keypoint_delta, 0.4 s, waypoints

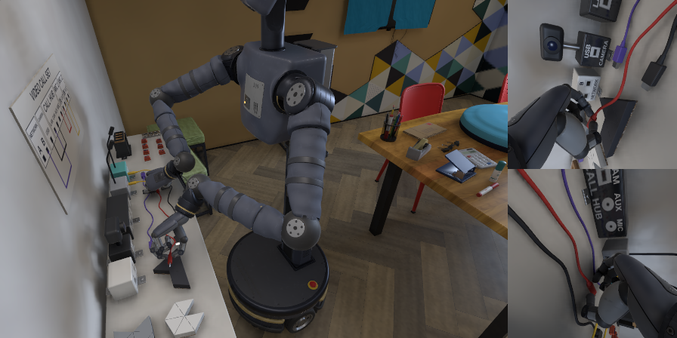R -395 706 886, -28 79 55, -89 0 -45, 11, tips 17 29 107, 17 65 108, 6 44 74, -10 40 66, -22 39 59. L -248 659 513, 11 79 -61, 98 0 18, 1, tips 17 -35 106, 18 -57 108, 7 -45 63, -10 -42 56, -22 -42 51. Base. Camera 710, -1 57 82, 100 2 0

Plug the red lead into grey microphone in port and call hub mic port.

R500505500504500501496500496t500500500i500500500m500500500r500500499l501500500 L500500500496500500505500501t500495497i501506497m500500500r500500500l501501501 B500500500
